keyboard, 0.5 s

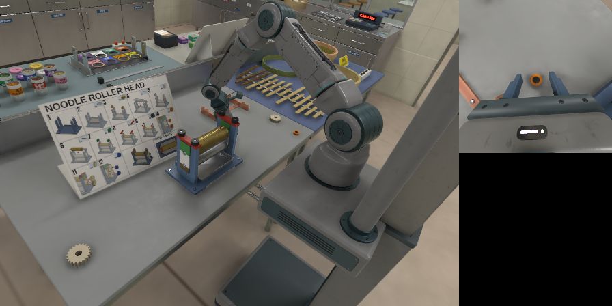R 101 687 1019, 49 86 11, 22 0 -97, 57. Base. Camera 717, 8 63 77, 99 -12 0

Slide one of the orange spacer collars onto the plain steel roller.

> a1 f11
